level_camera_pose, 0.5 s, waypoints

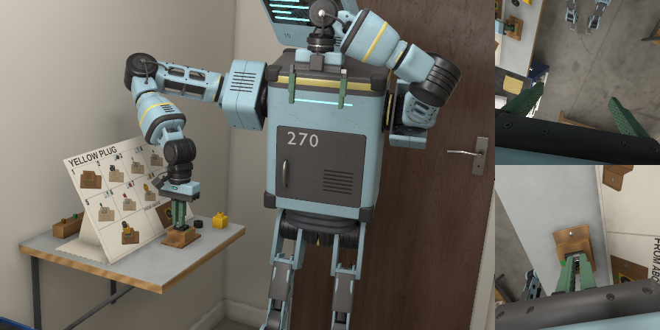R -167 652 1661, 0 100 0, -90 0 44, 9. L 180 251 1475, 0 100 0, 96 0 -29, 110. Base. Camera 714, 1 27 96, 100 -5 0
R458663665500600500410500544009 L545563619500600500596500471110 B500500500

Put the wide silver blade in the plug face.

R458663665500600500410500544024
